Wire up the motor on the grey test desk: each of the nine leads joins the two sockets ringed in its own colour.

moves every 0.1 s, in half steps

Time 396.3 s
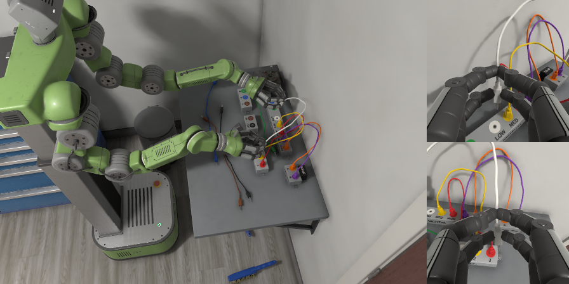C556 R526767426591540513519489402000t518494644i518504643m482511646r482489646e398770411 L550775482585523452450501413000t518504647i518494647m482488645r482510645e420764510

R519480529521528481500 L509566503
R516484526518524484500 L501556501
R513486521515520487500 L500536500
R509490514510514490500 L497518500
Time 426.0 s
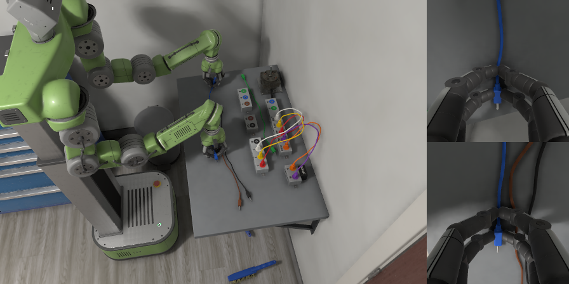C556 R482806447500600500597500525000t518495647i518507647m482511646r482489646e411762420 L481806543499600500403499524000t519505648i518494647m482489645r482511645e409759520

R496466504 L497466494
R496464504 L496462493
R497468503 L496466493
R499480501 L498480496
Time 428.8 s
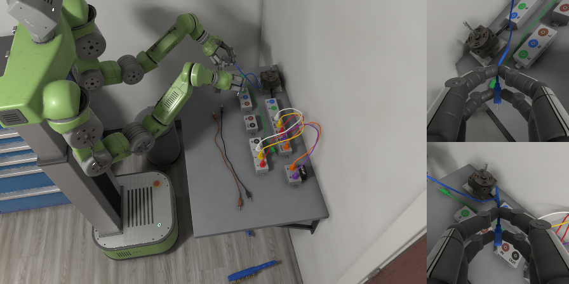C556 R512764501570560539565469431000t518496647i518507647m482511646r482489646e414761433 L502776545570569482445536425000t518505647i518494647m482489645r482511645e395760521

R556486531525524482500 L520482508484470479500
R560492524524526484500 L517482508482472481500
R566498515524526484500 L519482509482472481500
R568504509523526481500 L520480508484470482500
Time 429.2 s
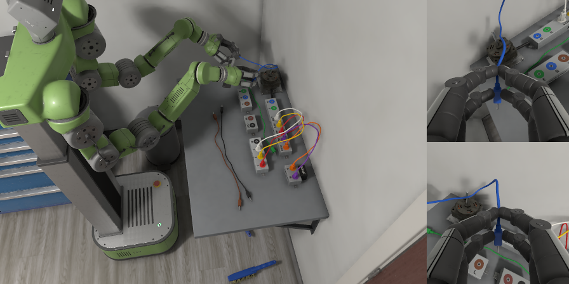C556 R526762506583545534547476415000t518496647i518507647m482511646r482489646e418761438 L507772548582556491469531410000t518505647i518494647m482489645r482511645e392763519

R567512505523526481500 L519482507484470482500
R565518504525526482500 L519482507484472479500
R561528502525526482500 L520482508484472479500
R555540503524526484500 L520482508482470481500
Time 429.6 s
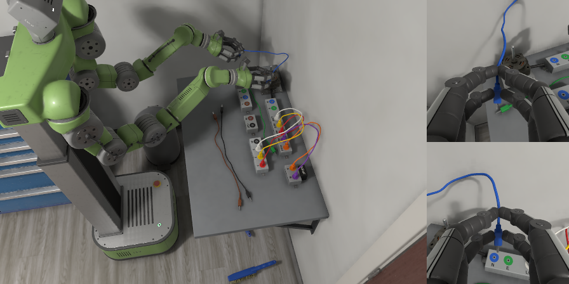C556 R541766507593528523527488405000t518496647i518507647m482511646r482489646e424762443 L512768550590543503493522403000t518505647i518494647m482489645r482511645e390766517

R545554501522526482500 L519484507482470481500
R533562500521524484500 L519482507482470481500
R518568498512514490500 L519482507482472481500
R508566497 L519482507485472481500
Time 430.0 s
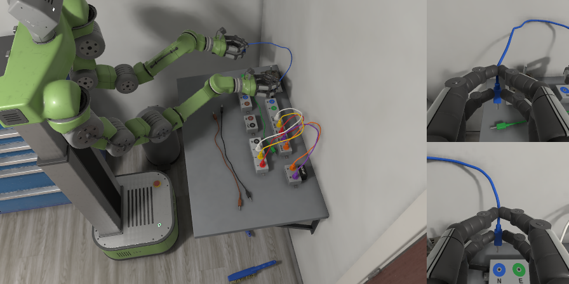C556 R548779508598518513514498401000t518496647i518507647m482511646r482489646e428764448 L517765553593532518517507402000t518505647i518494647m482489645r482511645e389767515

R503550494501500499500 L514486505488476486500
R500526494 L510488501491484489500
R498510496 L503492500496492493500
L499498499
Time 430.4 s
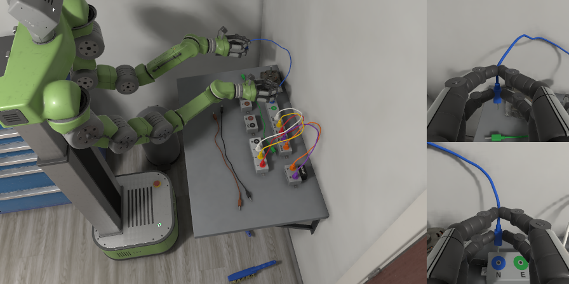C556 R548785508598517513514498401000t518496647i518507647m482511646r482489646e429766449 L519763554593527526527500404000t518505647i518494647m482489645r482511645e390767514

hold
hold
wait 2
R498498496
R497498494 L497496497
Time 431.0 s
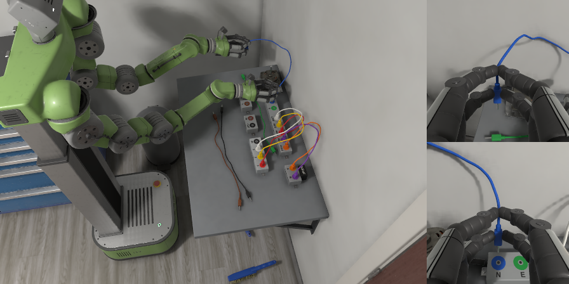C556 R548785508598517513514498401000t518496647i518507647m482511646r482489646e429766449 L519763554593527526527501404000t518505647i518494647m482489645r482511645e390767514

hold
hold
hold
R494510497
R493514496
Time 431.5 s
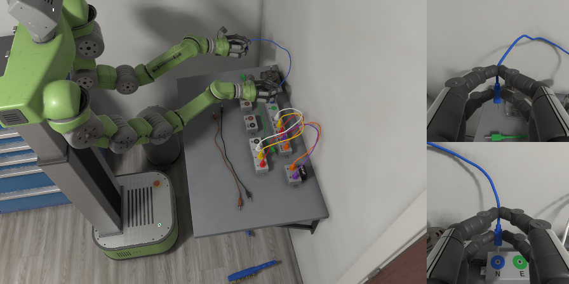C556 R547786507598517513514498401000t518496647i518507647m482511646r482489646e428767448 L519763554593527526527501404000t518505648i518494647m482489645r482511645e390767514

R494506497e500514500 Le503498500
hold
hold
hold
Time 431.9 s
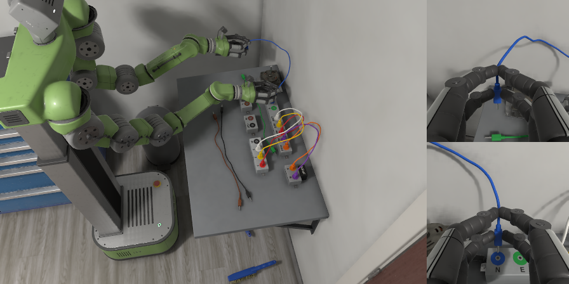C556 R547787507598517513514498401000t518496647i518507647m482511646r482489646e428769448 L519763554593527526527501404000t518505648i518494647m482489645r482511645e390767514

hold
hold
hold
hold
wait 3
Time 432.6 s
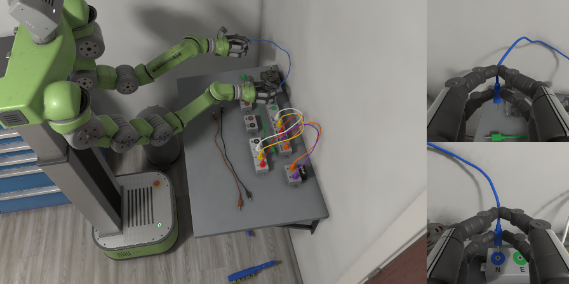C556 R547787507598517513514498401000t518496647i518507647m482511646r482489646e428769448 L519763554593527526527501404000t518505648i518494647m482489645r482511645e390767514

R500500497499492507500
R500502497499484510500
R498502496499488507500
R498506496
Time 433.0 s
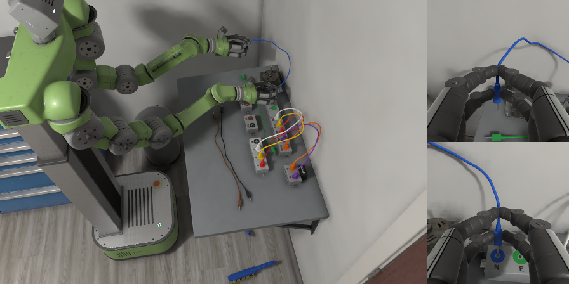C556 R547788507595522520521498402000t518496647i518507647m482511646r482489646e428770446 L519763554593527526527501404000t518505648i518494647m482489645r482511645e390767514

R499510499
R499514499 L499498499
R497514497
R497510497
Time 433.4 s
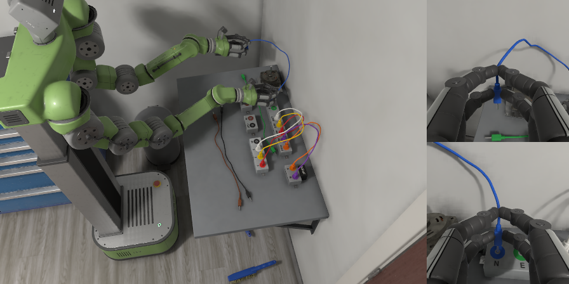C556 R547791507595523520521498402000t518496647i518507647m482511646r482489646e428770446 L519763554593527526527501404000t518505648i518494647m482489645r482511645e390767514

R497504497
R496504496
R490504496
R486504495
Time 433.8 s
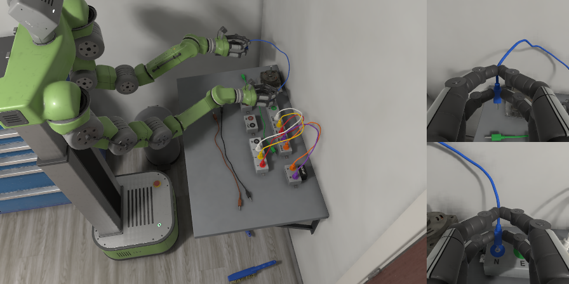C556 R546791507595522520521498402000t518497647i518507647m482511646r482489646e427771445 L519763554593527526527501404000t518505648i518494647m482489645r482511645e390767514

R484504496
R484502496
hold
hold
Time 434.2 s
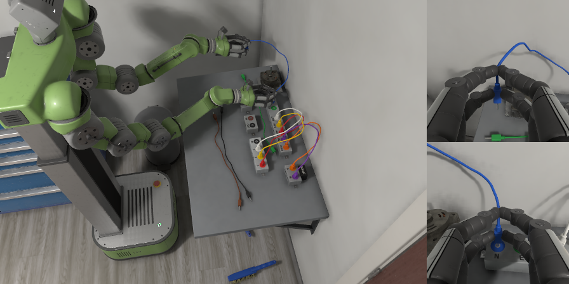C556 R545791507595522520521498402000t518497647i518507647m482511646r482489646e426772444 L519763554593527526527501404000t518505648i518494647m482489645r482511645e390767514

hold
hold
hold
R494514497
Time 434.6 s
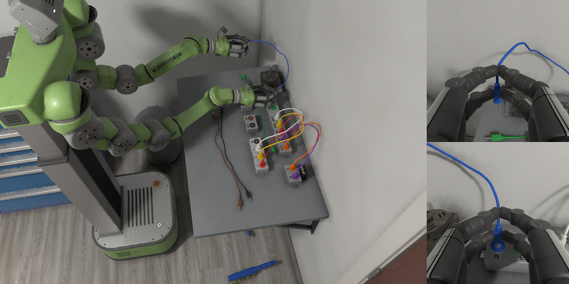C556 R545791507595522520521498402000t518497647i518507647m482511646r482489646e425772444 L519763554593527526527501404000t518505648i518494647m482489645r482511645e390767514

R494526497
R491536497
R493534496
R493536496
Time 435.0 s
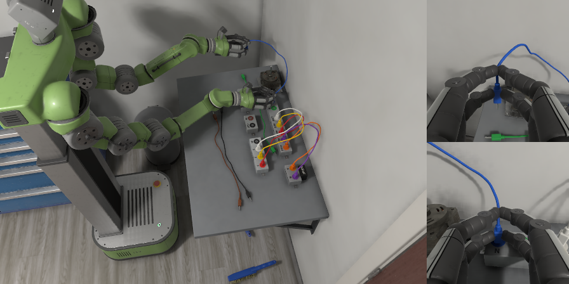C556 R545795507596520520521498402000t518497646i518507647m482511646r482489646e426772445 L518762554593527526527501404000t518505648i518494647m482489645r482511645e390767514

R494532497
hold
hold
hold
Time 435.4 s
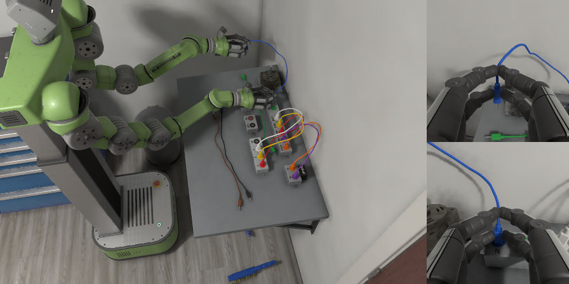C556 R545795507596520520521498402000t518497646i518507647m482511646r482489646e426772445 L518762554593527526527501404000t518505648i518494647m482489645r482511645e390767514

R494512495
R494496495
R494494497
hold
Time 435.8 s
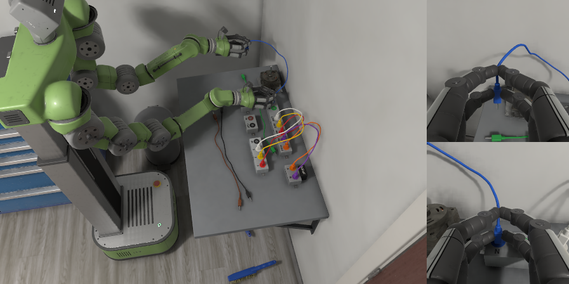C556 R545794507595522520521498402000t518497646i518507647m482511646r482489646e426772445 L519763554593527526527501404000t518505648i518494647m482489645r482511645e390767514

R493496496
hold
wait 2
R494498497t500523486i500465477m500469482
R494500497t500515491i500475485m500477488r500523488
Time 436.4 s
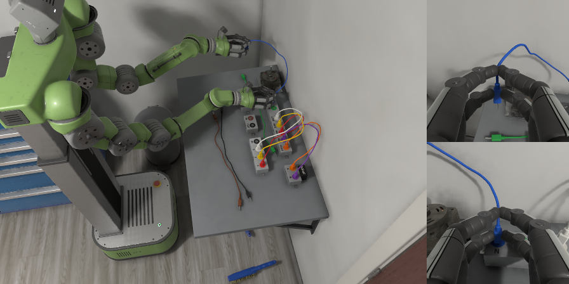C556 R545794507595522520521498402000t518497646i518507647m482511646r482489646e425773444 L519763554593527526527501404000t518505648i518494647m482489645r482511645e390767514

Rt500498497i500495494m500494496r500507496
Rt500486500i500509499m500506500r500495500
Rt500485501i500512500m500507501r500493500
R494498497t500485502i500513502m500508501r500493501
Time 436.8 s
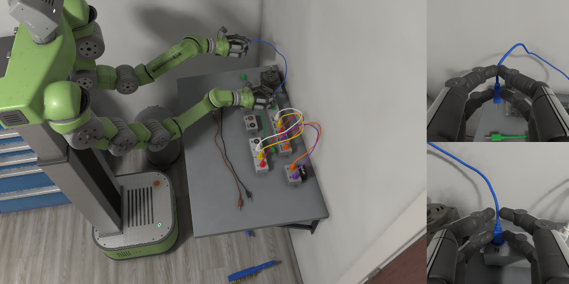C556 R544795507595522520521498402011t518486646i518512646m482515646r482485646e425773444 L519763554593527526527501404000t518505648i518494647m482489645r482511645e390767514

R494494497t500495501i500506501m500504501r500496501
R489490495m500501500r500499500
R476480491t500502500
R466468484t500499500i500502500m500501500r500499500 L497498494
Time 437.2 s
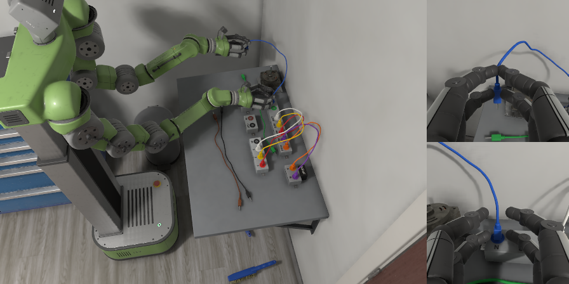C556 R541793506595523520521498402022t518481647i518518647m482519647r482481647e423774443 L519763554593527526527501404000t518505648i518494647m482489645r482511645e390767514

R455456466500500506500 L497498480
R452446449499502516500 L497498459
R456444436496504524500m500501500r500499500 L496498428
R461444430495506531500 L497502404500498497500
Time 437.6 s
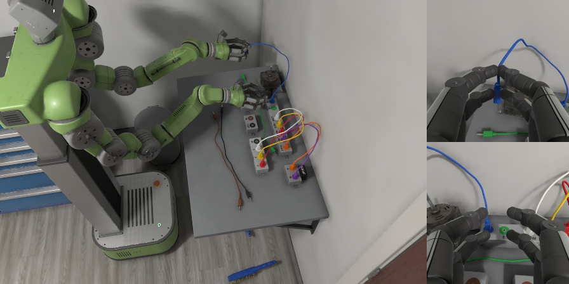C556 R532783497593533519520499402025t518480647i518520647m482520647r482480647e416778436 L519763545593527526527501404000t518505648i518494647m482489645r482511645e388767512

R464448428494506536500 L498510391
R465450426494504538500 L499522390500500497500
R468452423494504538500 L501544400
R469450422494506538500 L502562416500500497500
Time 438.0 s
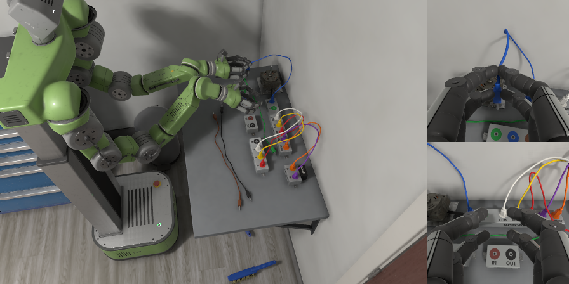C556 R524773481581557515518500402025t518480647i518520647m482520647r482480647e417774433 L519768523593526527528500404000t518505648i518494647m482489645r482511645e385770507

R471452420494506538500 L503572448
R474454423494506536500 L504570476501502499500
R478462436494506530500 L501556493
R484472452495504523500 L499536499
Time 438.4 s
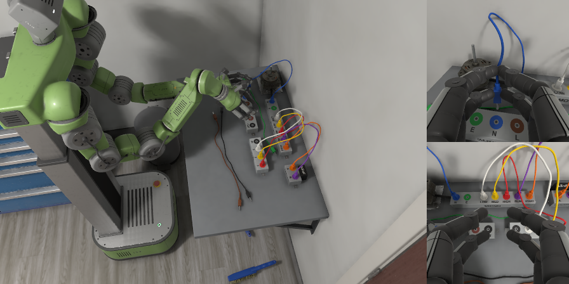C556 R518764466565575510515501401025t518480647i518520647m482520647r482480647e424766431 L520783515593524527528501404000t518505648i518494647m482489645r482511645e385775506

R491484475 L497516500
R495494490499502504500
hold
hold
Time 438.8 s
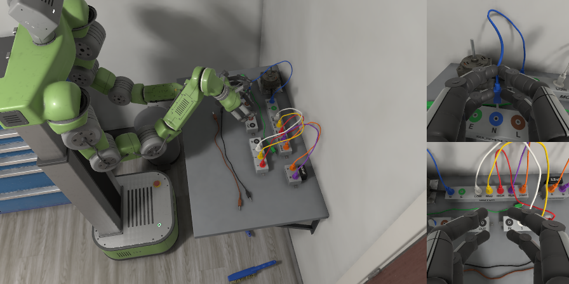C556 R516763462561579508514500401025t518480647i518520647m482520647r482480647e425763431 L520785515593524527527501404000t518505648i518494647m482489645r482511645e384776506

hold
hold
R499500501 L499498501
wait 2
R497498500
hold
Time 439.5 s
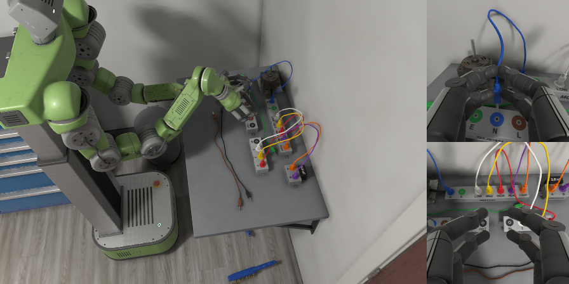C556 R516763463561579508513500401025t518480647i518520647m482520647r482480647e426763431 L520785516593524527527501404000t518505648i518494647m482489645r482511645e384776506

hold
L493512499
L489526498
L490526496
